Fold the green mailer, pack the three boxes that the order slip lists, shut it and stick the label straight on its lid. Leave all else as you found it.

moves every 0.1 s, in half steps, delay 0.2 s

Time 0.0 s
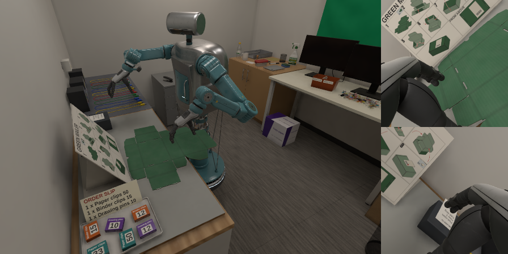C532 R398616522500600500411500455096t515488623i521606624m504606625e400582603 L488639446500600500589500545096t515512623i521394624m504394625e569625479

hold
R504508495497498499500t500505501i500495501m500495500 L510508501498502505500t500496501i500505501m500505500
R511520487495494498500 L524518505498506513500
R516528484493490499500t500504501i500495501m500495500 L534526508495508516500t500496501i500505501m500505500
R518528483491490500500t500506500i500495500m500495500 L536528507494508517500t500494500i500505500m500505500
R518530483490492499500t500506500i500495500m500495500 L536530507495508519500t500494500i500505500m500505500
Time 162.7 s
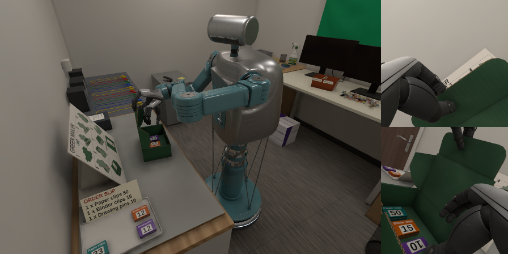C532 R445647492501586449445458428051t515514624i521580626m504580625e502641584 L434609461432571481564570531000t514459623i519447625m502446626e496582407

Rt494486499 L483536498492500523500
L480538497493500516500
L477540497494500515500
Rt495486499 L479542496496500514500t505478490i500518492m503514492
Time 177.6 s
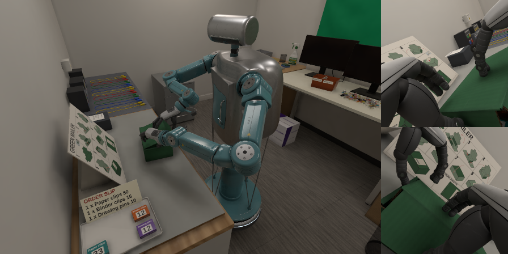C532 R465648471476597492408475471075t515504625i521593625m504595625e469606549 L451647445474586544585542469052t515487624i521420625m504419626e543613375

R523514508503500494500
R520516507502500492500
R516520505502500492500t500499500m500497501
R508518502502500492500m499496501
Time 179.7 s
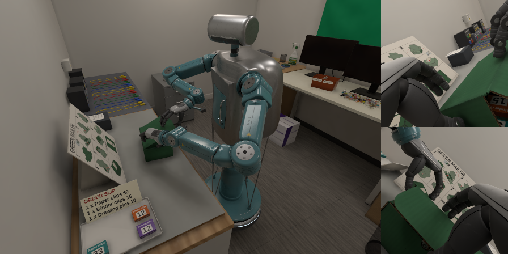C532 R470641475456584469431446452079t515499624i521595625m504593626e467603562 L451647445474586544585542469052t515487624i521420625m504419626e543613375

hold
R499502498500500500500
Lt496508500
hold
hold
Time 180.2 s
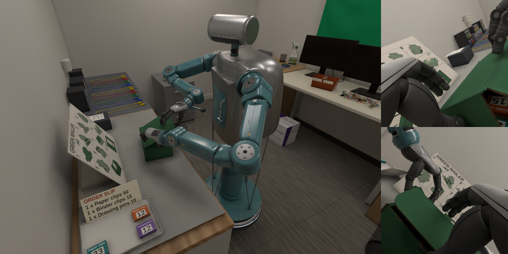C532 R470641475455584468432445451080t515499624i521595625m504594625e467603562 L451647445474586544585542469052t515487625i521420625m504419626e543612375

hold
Lt496508499
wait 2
R492494493
R484488488
R482480489501500497500
R485476494503500496500
R486476496504500495500
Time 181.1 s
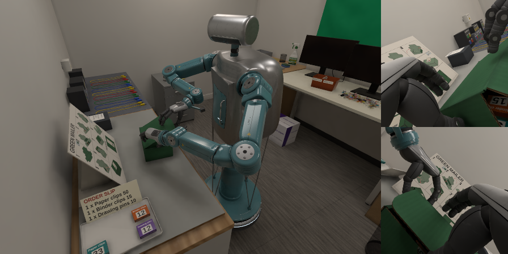C532 R468639473456584468432446451080t515499624i521595625m504594625e467601562 L451647445474586544585542469052t515487624i521420625m504419626e543612375

R485476494504500495500e493472499
R485476494504500495500e491470500
R485474494503500494500
R485474494505500493500
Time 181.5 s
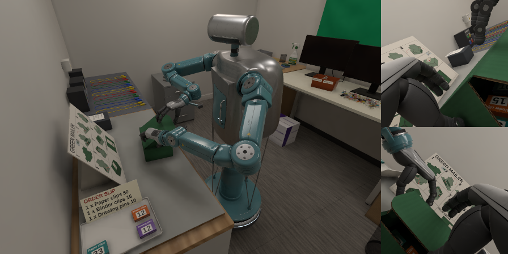C532 R466634472459586471430449450080t515499624i521595625m504594625e465595562 L451647445474586544585542469052t515487624i521420625m504419626e543613375

R485476494505500493500
R483476494504500495500 Lt496507500
R484478495503500496500
R489486497
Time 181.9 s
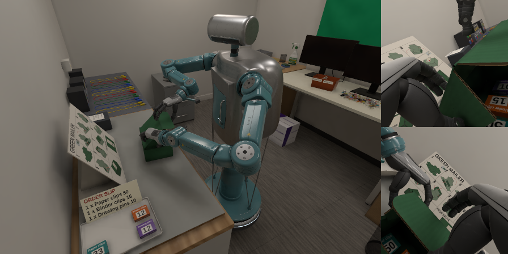C532 R463629471463589474428454448080t515499624i521595625m504594625e465591562 L451647445474586544585542469052t515487624i521420625m504419626e543613375

R497496499501502497500t500501500i500497500m500497500
R511496503505508493500t500506501i500496501m500498500 Lt497506500
R521492504508512489500t500514501i499492501m500496500
R517486502508516486500t501524499i499486500m500493499e498482464
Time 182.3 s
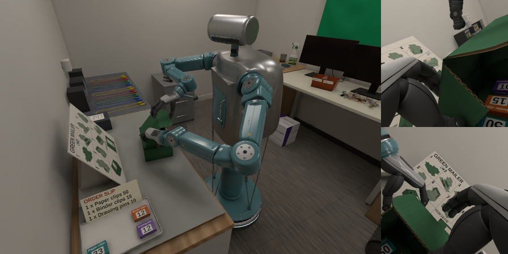C532 R462626471465590475426457449078t515500624i521593625m504593625e464589561 L451647445474586544585542469052t515487624i521420625m504419626e543613375

R503478498510518485500t500498500i500501500m500498500
R492476493510518485500t500494499i500500499m500495500
R486482492507518484500i501497499m500495500
R481490490506516485500m500495500
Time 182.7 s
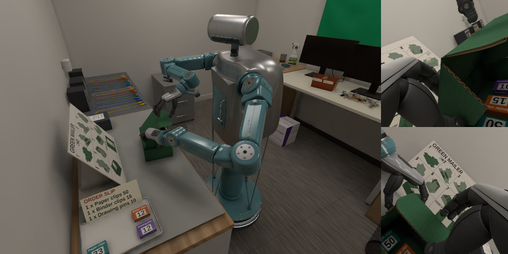C532 R465622472472595485416468455060t515512625i521586626m504588625e464585554 L451647445474586544585542469052t515487624i521420625m504419626e543613375

R475498489505516488500t500499500i500495500m500495500
R472502486506516490500t500507500i500497500m500498500 Lt496505501
R473502488504516491500t501520499i499490499m500495499
R482500492t500505500i500499500m500498500
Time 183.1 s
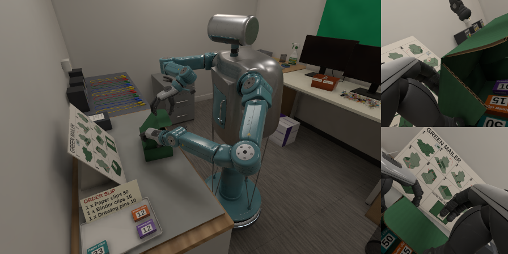C532 R461621470480598492409479465059t515507624i521580625m504581625e464584549 L451647445474586544585542469052t515487624i521420625m504419626e543613375

R492502498501502497500t500505500i500498500m500497500 Lt496506500
Rt499495501i500505501m500501501
R500502500500500500500t499497500
Rm500501500
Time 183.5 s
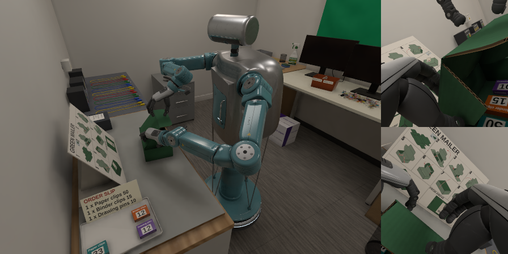C532 R458621469484599495406483470045t516517624i521576625m504578625e465584548 L451647445474586544585541469052t515486625i521420625m504419626e543612375

R499502498499500503500t500499500 Li501500501
R500512500497500511500 Lt496507499
R505522502494502522500
R511524503491502528500 Li500501500
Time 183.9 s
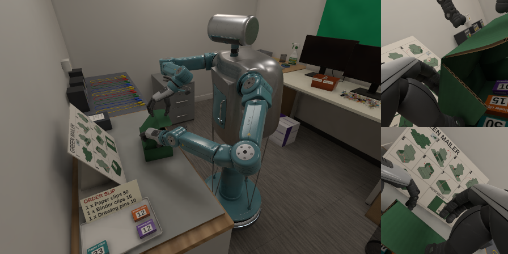C532 R458621469482598494406481470050t515514624i521579626m504579625e465585547 L451647445474586544585542469052t515486625i521419626m504419626e543613375

R515522503489500534500e501510490
R516522505490500535500e503510485
R516522505489500534500e504514482
R512524505491500528500e505516481
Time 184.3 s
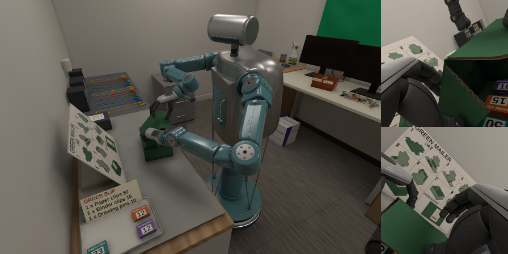C532 R460625469461591488413459473050t515514625i521579626m504579625e465588545 L451647445474586544585542469052t515487624i522420626m504419626e543613375

R508524502495500519500 Lt496506500
R500524500500500500500
R492526498506500485500t500500499
R486526496506500478500
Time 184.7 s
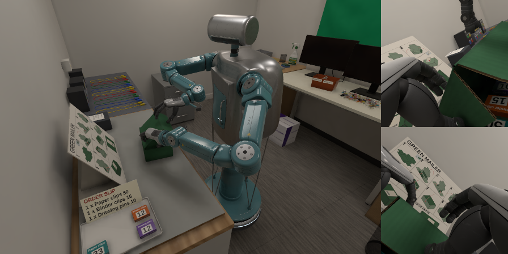C532 R463630470446582483422443475050t515514625i521579626m504579625e466591542 L451647445474586544585542469052t515486624i522420626m504419626e543613375

R483524494507500475500
R481522495507500475500
R480522493508500477500
R477520492508500477500e497496511 Lt496506501
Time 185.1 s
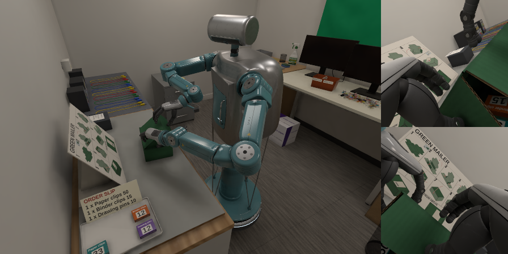C532 R461635469460591487414458473051t515513624i521579626m504579625e466593546 L451647445474586544585542469052t515486624i522420626m504419626e543613375

R475520493505500481500t501502501
R487522498500500496500 Lt496506501
R501526502497500511500t501504501
R508528502496500518500t501505500
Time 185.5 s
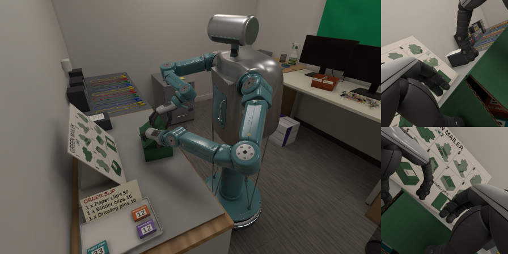C532 R457639468473596492408472472053t515511624i521579626m504579625e466593547 L451647445474586544585542469051t515486625i522420626m504419626e543613375

R511528503494500517500t500506500
R511528503494500515500 Lt497507499
R508526502496500509500t501505500
R503518501498500505500
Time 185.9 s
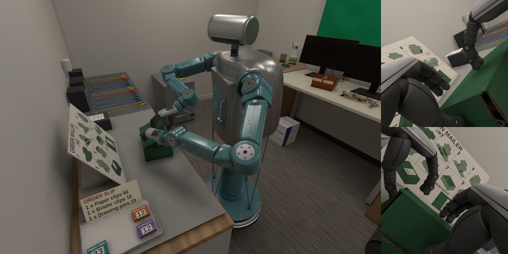C532 R459644469463592488412461473051t515513625i521579626m504579625e467598546 L451647445474586544585542469051t515486625i522420626m504419626e543613375

hold
Rt500504500 Lt496507500
hold
hold
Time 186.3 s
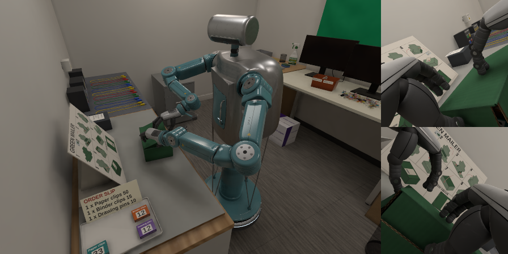C532 R460647469460591488413458473050t515514625i521580626m504580625e467599545 L451647445474586544585542469051t515486624i522420626m504419626e543613375

R497504499504500486500e497490504
R497504499509500475500t500504499i501499499
R500502500509500475500
R506504503507500480500
R512506505505498484500t500501500
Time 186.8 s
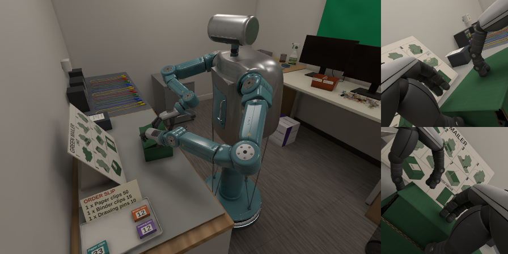C532 R461647469473596492409471471048t515517624i522579625m504581625e467597547 L451647445474586544585542469052t515486624i522420626m504419626e543613375

R516506505503498489500t500498500m500497500 Lt496507501
R519508505502500492500t500497500
R516510505502500492500m500496500
R514514504i499501501m500495500
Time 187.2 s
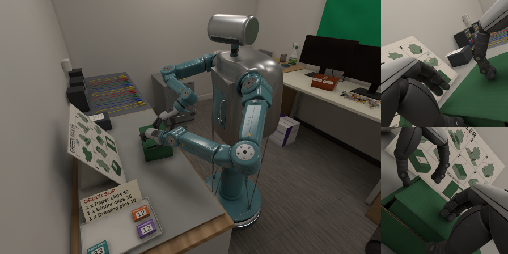C532 R464648470481598494407480470049t515516624i522579625m504582625e467598547 L451647445474586544585542469052t515486625i522420626m504419626e543613375

R511518503
R508522502t500499501
R507520501e503506496
R504514500
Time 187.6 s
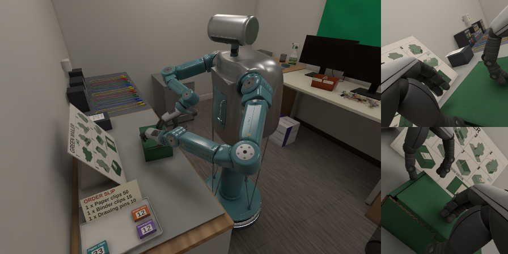C532 R467651471483598495406482470050t515515624i521580626m504579626e467600547 L451647445474586544585542469051t515486625i522420626m504419626e543613375

Lt496507499
R500504500
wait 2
R500490504 L500498496
R500474509 L501484493
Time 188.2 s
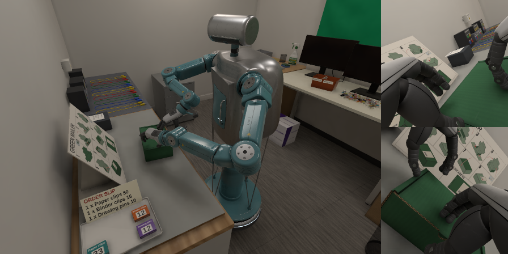C532 R467652471483598495406482470050t515514625i521580626m504579625e467600547 L451647445474586544585542469052t515486624i522420626m504419626e543613375

R499462510m500501500 L501468493
R498462517499502498500 L502464495499502503500t502497501i499504500m500503500
R484474548501506493500m500502500e491480549 L496474509494514501500t503489501i499506500m500506500
R466488583501510490500e493480589 L491490528489524501500t503487500i500507499
